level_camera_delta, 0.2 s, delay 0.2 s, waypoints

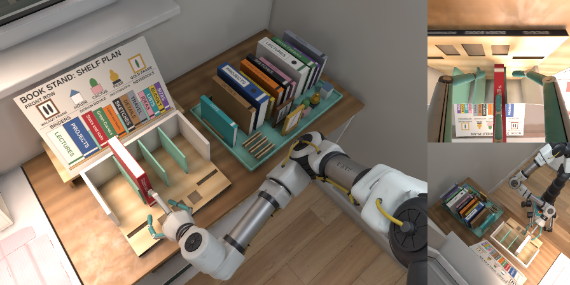R -172 917 338, -50 62 60, -86 -40 -32, 71, tips 0 -43 200, 37 22 199, -35 19 199. Base. Camera 1007, 0 85 52, 100 0 0

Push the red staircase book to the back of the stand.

R494501506500500500506i500500500m492505501 B500499500
